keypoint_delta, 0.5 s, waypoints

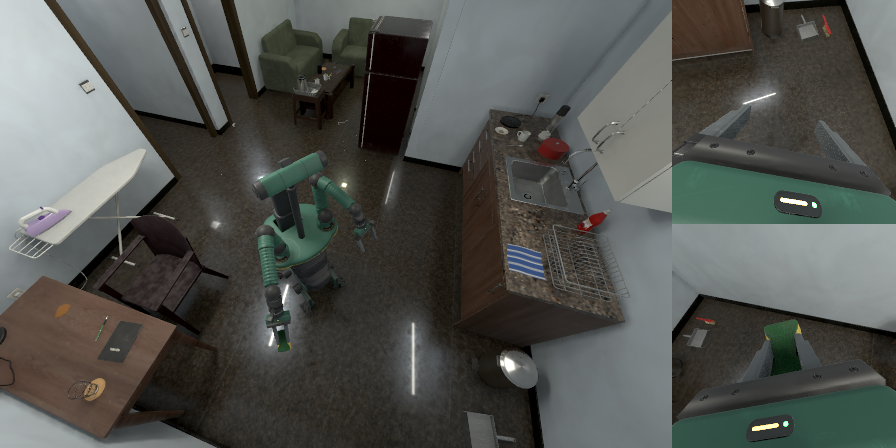R -256 1299 210, 14 74 -66, -98 0 -20, 37. L 209 1310 766, 37 87 -34, -68 0 -73, 110. Base. Camera 2339, 0 82 57, 100 0 0

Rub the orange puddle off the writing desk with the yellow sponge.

R501500500495500499504500501 L501500500499500499499501499 B461441471
